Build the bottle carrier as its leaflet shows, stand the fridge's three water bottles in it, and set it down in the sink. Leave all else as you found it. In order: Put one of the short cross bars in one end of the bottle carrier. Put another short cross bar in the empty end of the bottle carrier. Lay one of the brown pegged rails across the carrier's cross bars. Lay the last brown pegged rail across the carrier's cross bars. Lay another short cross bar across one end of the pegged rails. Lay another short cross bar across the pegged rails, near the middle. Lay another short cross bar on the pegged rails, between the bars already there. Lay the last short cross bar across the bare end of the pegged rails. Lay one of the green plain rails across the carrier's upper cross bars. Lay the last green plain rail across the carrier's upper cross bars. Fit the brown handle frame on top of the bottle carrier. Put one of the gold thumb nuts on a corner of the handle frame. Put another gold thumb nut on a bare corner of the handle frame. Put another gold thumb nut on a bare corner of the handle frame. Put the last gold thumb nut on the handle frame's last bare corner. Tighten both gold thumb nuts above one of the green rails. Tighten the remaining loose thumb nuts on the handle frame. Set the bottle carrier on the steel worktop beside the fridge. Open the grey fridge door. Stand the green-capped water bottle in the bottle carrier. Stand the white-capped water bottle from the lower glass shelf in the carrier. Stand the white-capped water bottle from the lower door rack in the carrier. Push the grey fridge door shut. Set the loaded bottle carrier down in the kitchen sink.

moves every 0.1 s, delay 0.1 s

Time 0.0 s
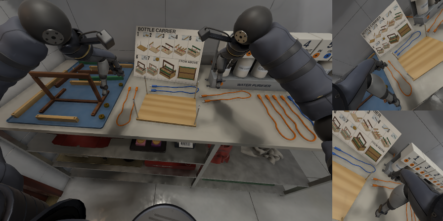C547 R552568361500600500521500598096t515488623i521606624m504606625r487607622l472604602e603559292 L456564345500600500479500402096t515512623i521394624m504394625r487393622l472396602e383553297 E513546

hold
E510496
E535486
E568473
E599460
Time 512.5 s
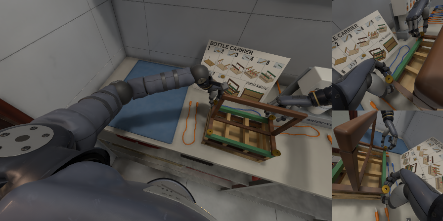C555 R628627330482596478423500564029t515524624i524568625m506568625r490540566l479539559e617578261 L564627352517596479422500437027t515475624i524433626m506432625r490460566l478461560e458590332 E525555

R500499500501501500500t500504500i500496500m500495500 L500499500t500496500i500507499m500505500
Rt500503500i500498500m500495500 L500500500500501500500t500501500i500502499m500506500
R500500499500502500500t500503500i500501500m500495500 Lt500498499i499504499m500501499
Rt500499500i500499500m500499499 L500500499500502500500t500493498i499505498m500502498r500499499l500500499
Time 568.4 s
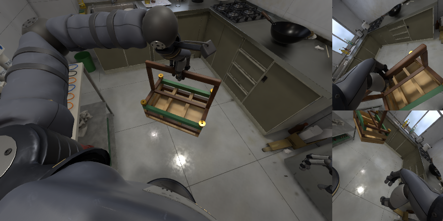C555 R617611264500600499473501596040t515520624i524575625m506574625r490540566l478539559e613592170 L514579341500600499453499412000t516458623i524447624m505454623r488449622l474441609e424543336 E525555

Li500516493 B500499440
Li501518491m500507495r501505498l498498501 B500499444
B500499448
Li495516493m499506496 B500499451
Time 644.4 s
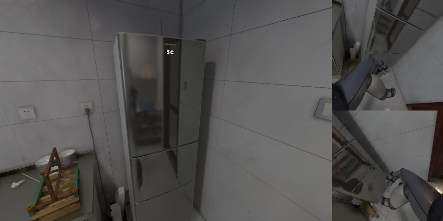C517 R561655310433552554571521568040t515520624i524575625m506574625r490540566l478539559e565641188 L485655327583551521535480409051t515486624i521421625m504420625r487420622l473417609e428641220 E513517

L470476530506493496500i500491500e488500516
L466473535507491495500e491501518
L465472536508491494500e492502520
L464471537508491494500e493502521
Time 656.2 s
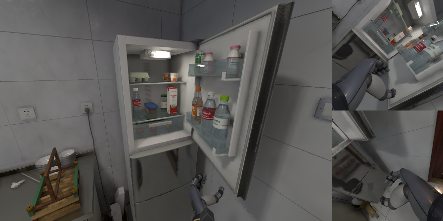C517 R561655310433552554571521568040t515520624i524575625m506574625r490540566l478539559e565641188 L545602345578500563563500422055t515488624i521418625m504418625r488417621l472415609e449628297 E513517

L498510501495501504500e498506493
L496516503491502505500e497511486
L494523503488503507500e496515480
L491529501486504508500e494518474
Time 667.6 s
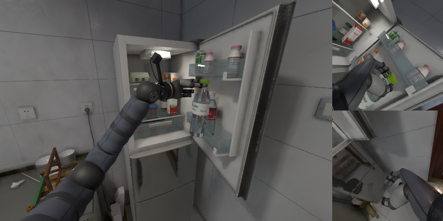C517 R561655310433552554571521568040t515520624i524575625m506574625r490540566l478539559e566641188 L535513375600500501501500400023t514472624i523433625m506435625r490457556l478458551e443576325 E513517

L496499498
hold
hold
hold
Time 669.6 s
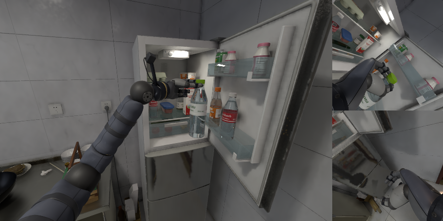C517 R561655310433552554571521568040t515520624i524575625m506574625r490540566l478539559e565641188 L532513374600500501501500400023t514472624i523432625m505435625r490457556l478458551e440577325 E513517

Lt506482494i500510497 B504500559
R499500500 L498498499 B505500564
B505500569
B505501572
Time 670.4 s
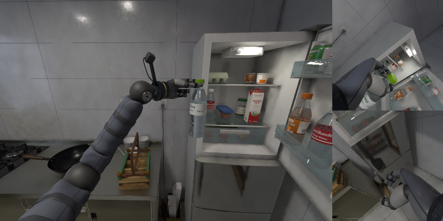C517 R560655310433552553571521568040t515520624i524575625m506574625r490540566l478539559e565641188 L531513374600500501501500400023t515472624i523433625m505435625r490457556l478458551e440577325 E513517

B506501585
B506501585
L499499499 B506501586
B506501586
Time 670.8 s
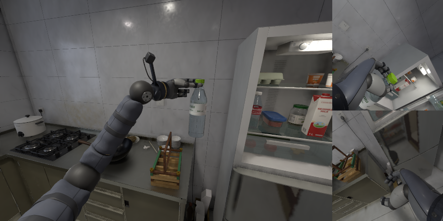C517 R560655310433552553571521568040t515520624i524575625m506574625r490540566l478539559e565641188 L531513374600500501501500400023t515472624i523433625m505435625r490457556l478458551e440577325 E513517

B505501585
B505501584
B506501583
B506502580
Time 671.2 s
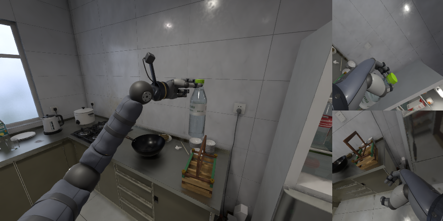C517 R560655310433552553571521568040t515520624i524575625m506574625r490540566l478539559e565641188 L531513374600500501501500400023t515472624i523433625m505435625r490457556l478458551e440577325 E513517

L500498499 B505502575
B504502571
B504502568
B504502565
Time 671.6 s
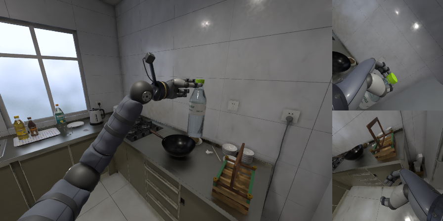C518 R560655310433552553571521567040t515520624i524575625m506574625r490540566l478539559e565641188 L531513374600500501501500400023t515472624i523433625m505435625r490457556l478458551e440577325 E513517

B504502560
L501499499 B503502554
R501500499 L501499499 B503502548
B503502542
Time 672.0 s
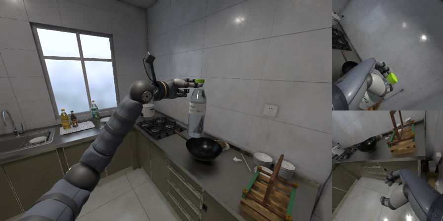C517 R560655310433552553571521567040t515520624i524575625m506574625r490540566l478539559e565641188 L531513374600500501501500400023t515472624i523433625m505435625r490457556l478458551e440577325 E513517

B502502536
B502502529
L501498498 B501502524
B501502516
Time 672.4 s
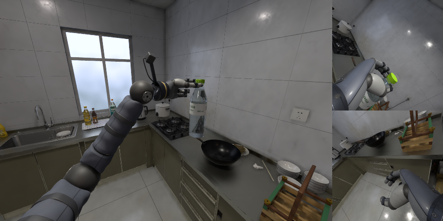C517 R561655310433552554571521567040t515520624i524575625m506574625r490540566l478539559e565641188 L531513374600500501501500400023t515472624i523433625m505435625r490457556l478458551e440577325 E513517

R501499499 L502499498 B500502509
B502502501
B508502490
B519501474
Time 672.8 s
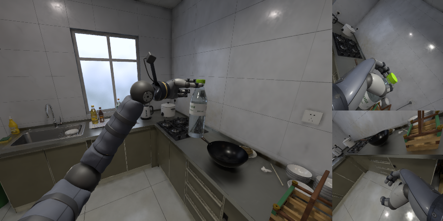C517 R561655310433552554571521567040t515520624i524575625m506574625r490540566l478539559e565641188 L532513374600500501501500400023t515472624i523433625m505435625r490457556l478458551e440577325 E513517

R501501501 L501500503 B531500453
L503501506499501500500 B541498433
L507502505i499510497m500506498 B549497421
R504501500 B555495414
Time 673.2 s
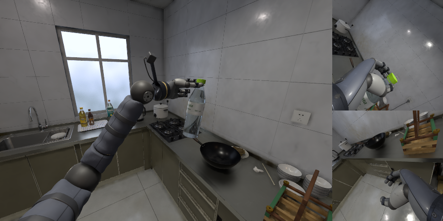C517 R562655310434552554571521567040t515520624i524575625m506574625r490540566l478539559e567641189 L532512374600500501501500400023t516472624i523433625m505436624r490457556l478458551e442577326 E513517

B559494410
B561493410
B561493415
B559494421
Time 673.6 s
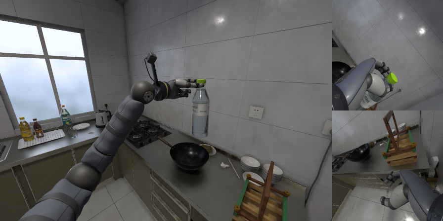C517 R561655309433552554571521567040t515520624i524575625m506574625r490540566l478539559e566641188 L533513374600500500500500400023t514472624i523433625m506435625r490457556l478458551e441577325 E513517

B553494430
B546495439
B537496452
R499498497 L498496494 B527496468
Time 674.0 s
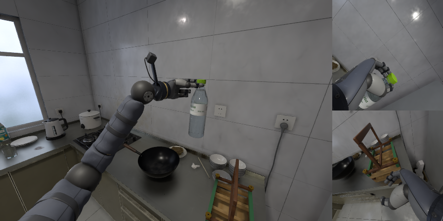C518 R561655309433552553571521567040t515520624i524575625m506574625r490540566l478539559e566641186 L533513374600500500500500400023t514472624i523433625m506435625r490457556l478458551e441577324 E513517

L496496495e496497500 B515497483
R496498498 L494496496
L493496495
hold
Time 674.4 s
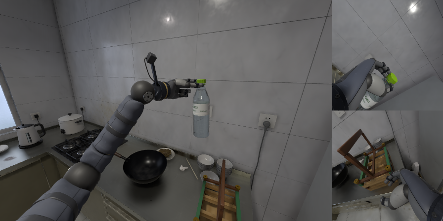C518 R561655309433552553571521568040t515520624i524575625m506574625r490540566l478539559e565641187 L532513374600500500500500400023t514472624i523433625m506435625r490457556l478458551e439576324 E513517

hold
hold
R502501501
hold
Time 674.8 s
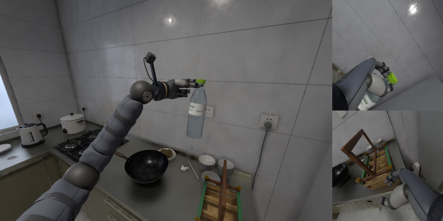C517 R561655310433552554571521567040t515520624i524575625m506574625r490540566l478539559e565641188 L532513374600500500500500400023t515472624i523433625m506436624r490457556l478458551e439576325 E513517

hold
hold
hold
B500500500 E499501
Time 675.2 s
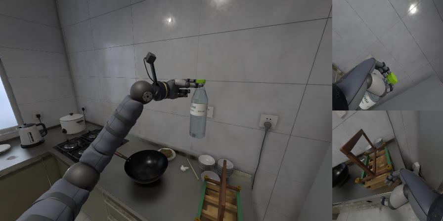C517 R561655310433552554571521568040t515520624i524575625m506574625r490540566l478539559e565641188 L532513374600500500500500400023t515472624i523433625m506435625r490457556l478458551e440576325 E513517

E483514
E456537
E426562
E410576
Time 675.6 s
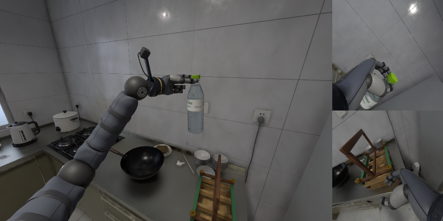C520 R556654313430552549567521572040t515520624i524575625m506574625r490540566l478539559e567640192 L523512375600500506506500400023t515472624i523433625m506435625r490457556l478458551e433575321 E510520

E415571
E441549
hold
hold
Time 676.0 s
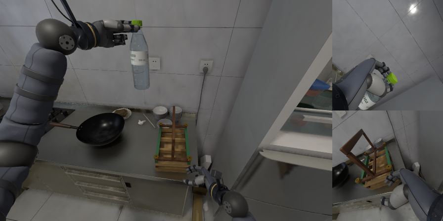C537 R523647327418552523538521590040t515520624i524575625m506574625r490540566l478539559e575633217 L471505375592500539539500408023t515472624i523433625m506435625r490457556l478458551e406568294 E490537

hold
hold
Li499511496m500506498
hold
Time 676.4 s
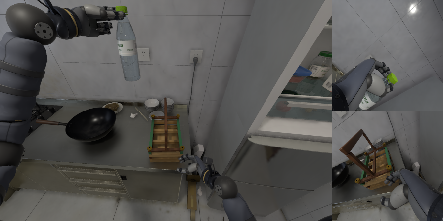C539 R519646328417552519534521591040t515520624i524575625m506574625r490540566l478539559e576633221 L465504374590500543543500410023t515472624i523433625m506435625r490457556l478458551e403568290 E488539

L501499499
L501503498
L501508498500501500500
L500518497500502500500
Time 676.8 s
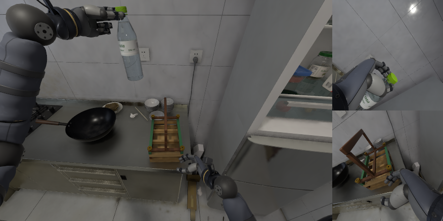C539 R519646328417552519534521591040t515520624i524575625m506574625r490540566l478539559e576633221 L465505373590500543543500410023t515472624i523433624m506435625r490457556l478458551e403568289 E487539

L499528495500503500500
L500540493500505500500
L501548492500506499500
L501554492500506499500e490536478
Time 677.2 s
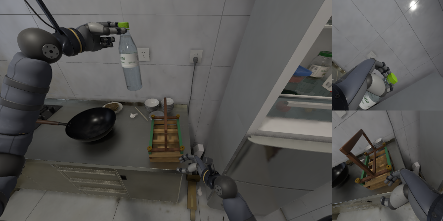C539 R519646328417552519534521591040t515520624i524575625m506574625r490540566l478539559e576633221 L465517372592501539539500408023t515472624i523433624m506435625r490457556l478458551e400577286 E487539

L501555492500506500500
L501556492500506500500
L501555491500507500500
L501556491500507500500
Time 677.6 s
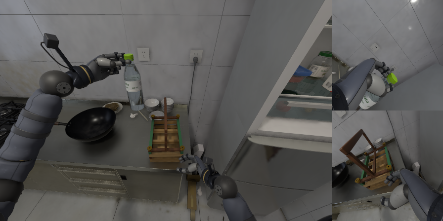C539 R519646328417552519534521591040t515520624i524575625m506574625r490540566l478539559e576633221 L466541368595500531531500405023t515472624i523433624m506435625r490457556l478458551e397592276 E487539

L501555492500506500500
L501556492500506500500
L501555492500506500500
L503554492500506500500
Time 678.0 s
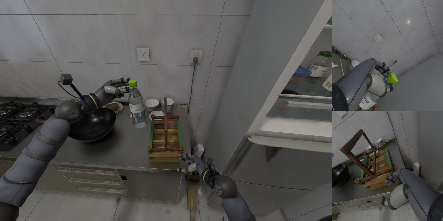C539 R519646328417552519534521592040t515520624i524575625m506574625r490540566l478539559e576633221 L466565365597500522522500403023t515472624i523433624m506435625r490457556l478458551e395603265 E487539

L508551493500506500500
L517540496500505500500
L526527499500504500500
L531513501e514506507
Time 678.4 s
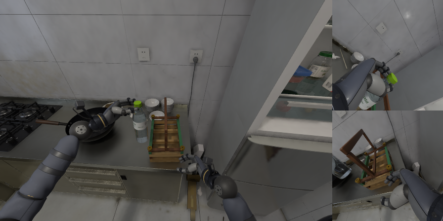C539 R519646328417552519534521591040t515520624i524575625m506574625r490540566l478539559e576633221 L470587362599500515515500401023t515472624i523433624m506436625r490457556l478458551e400613259 E487539

L531505501e511501509
L529500502e510499510
L527499502e511499511
L521499502e509500509
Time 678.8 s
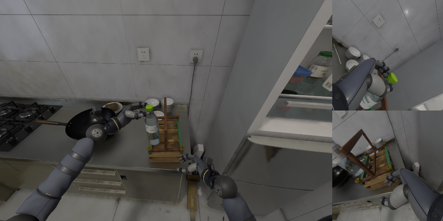C539 R519646328417552519534521591040t515520624i524575625m506574625r490540566l478539559e576633221 L482591363599500513513500401023t515472624i523433624m506435625r490457556l478458551e406615263 E487539

L514498501e506500506
L507498500e503500503
Le501499501
hold
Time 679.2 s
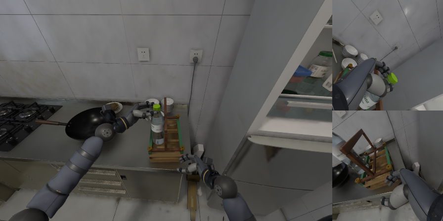C539 R519646328417552519534521591040t515520624i524575625m506574625r490540566l478539559e576633221 L489591364599500513513500401023t515472624i523433624m506435625r490457556l478458551e409614265 E487539

hold
L500499500
hold
hold
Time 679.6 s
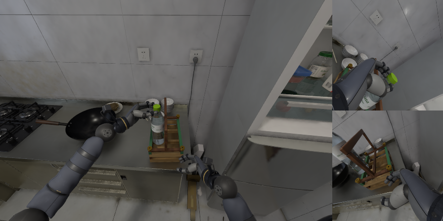C539 R519647328417552519534521591040t515520624i524575625m506574625r490540566l478539559e576633221 L489591364599500513513500401023t515472624i523433624m506435625r490457556l478458551e409614265 E487539

hold
hold
L498500501
L496502503
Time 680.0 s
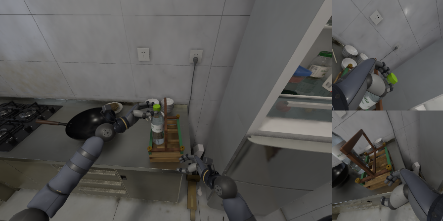C539 R519647328417552519534521591040t515520624i524575625m506574625r490540566l478539559e576633221 L489591364599500513513500401023t515472624i523433624m506435625r490457556l478458551e409614266 E487539

L495504506
L494505507
L495507505
L497509502
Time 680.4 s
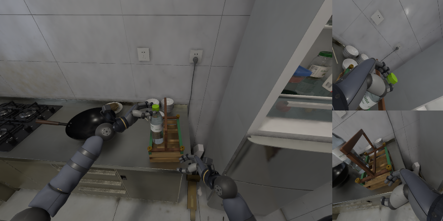C539 R519647328417552519534521591040t515520624i524575625m506574625r490540566l478539559e576633221 L487593366599500513513500401023t515472624i523433624m506435625r490457556l478458551e410615266 E487539

L499508500
L500506500
hold
hold
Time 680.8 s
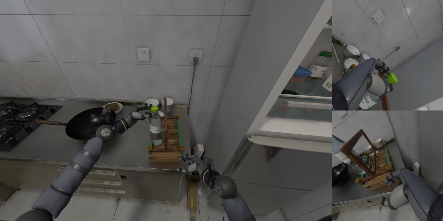C539 R519647328417552519534521591040t515520624i524575625m506574625r490540566l478539559e576633221 L486596367599500513513500401023t515472624i523433624m506435625r490457556l478458551e412616265 E487539

hold
hold
L500500499
L500503499
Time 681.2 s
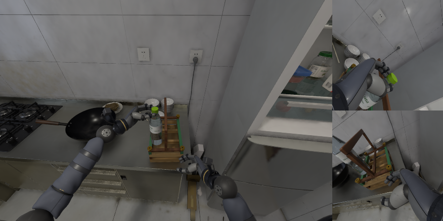C539 R519647328417552519534521591040t515520624i524575625m506574625r490540566l478539559e576633221 L486597367599500513513500401023t515472624i523433624m506435625r490457556l478458551e412616265 E487539

L500504499
L501504499
L502503499
L504503499
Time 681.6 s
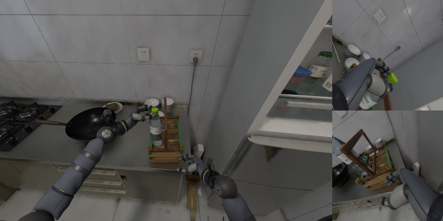C539 R519647328417552519534521591040t515520624i524575625m506574625r490540566l478539559e576633221 L486599367599500513513500401023t515472624i523433624m506435625r490457556l478458551e413617264 E487539

L504503499
L503504499
L501505499
L500505499
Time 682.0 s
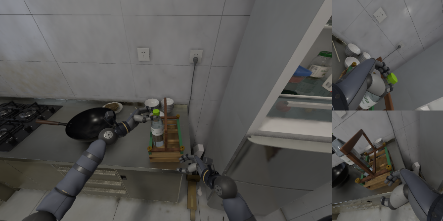C539 R519647328417552519534521591040t515520624i524575625m506574625r490540566l478539559e576633221 L488601367599500513513500401023t515472624i523433624m506435625r490457556l478458551e414618264 E487539

L499504498
L499503497
L500504497t507481494m500506499
L500504497
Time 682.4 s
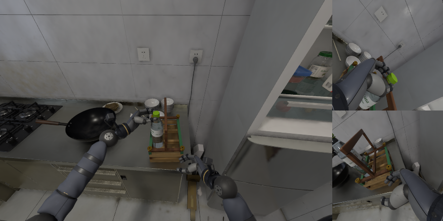C539 R519647328417552519534521591040t515520624i524575625m506574625r490540566l478539559e576633221 L487603366599500513513500401023t515472624i523433624m506435625r490457556l478458551e415620263 E487539

L500504498
L500504498
L500505499
L500505499
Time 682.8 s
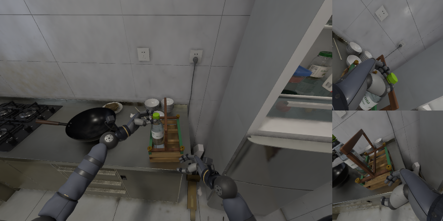C539 R519647328417552519534521591040t515520624i524575625m506574625r490540566l478539559e576633221 L487605366599500513513500401023t516472624i523433624m506436625r490457556l478458551e416621262 E487539

L500505499
L500504499
L500504500
hold
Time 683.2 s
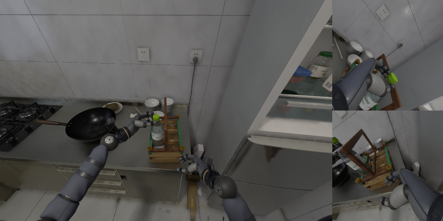C539 R519647328417552519534521591040t515520624i524575625m506574625r490540566l478539559e576633221 L487608366599500513513500401023t516472624i523433624m506436625r490457556l478458551e417622261 E487539

hold
hold
hold
Lt505481494
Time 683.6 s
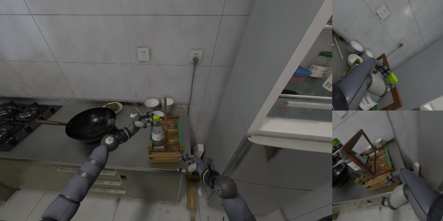C539 R519647328417552519534521591040t515520624i524575625m506574625r490540566l478539559e576633221 L487609366599500513513500401023t516472624i523433624m506436625r490457556l478458551e418622261 E487539

L500499500
hold
hold
hold
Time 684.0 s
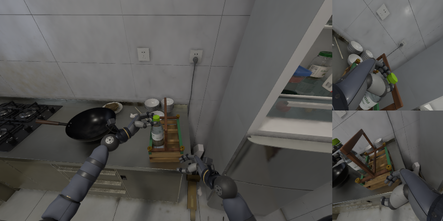C539 R519647328417552519534521591040t515520624i524575625m506574625r490540566l478539559e576633221 L487609366599500513513500401023t515472624i523433624m506436625r490457556l478458551e418622261 E487539

L502501503
L503505506
L502514505
L502522502
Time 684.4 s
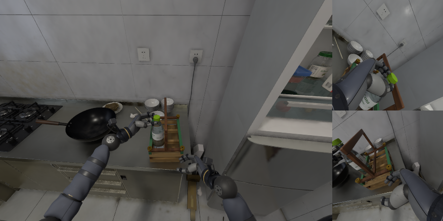C539 R519646328417552519534521591040t515520624i524575625m506574625r490540566l478539559e576633221 L488610368599500513513500401023t516472624i523433624m506436625r490457556l478458551e419622262 E487539

L501526500
L500522499
L499517498
L498512497t503481494i499511497
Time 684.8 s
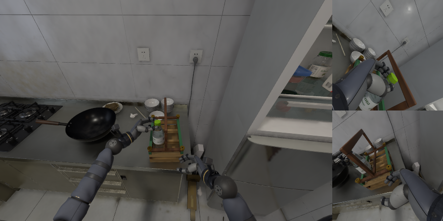C539 R519647328417552519534521591040t515520624i524575625m506574625r490540566l478539559e576633221 L488620368599500513513500401022t516472624i523433624m506436625r490457556l478458551e426625260 E487539

L498509496
L499507496e500503496
L501505494e499503495
L502503492e498503494
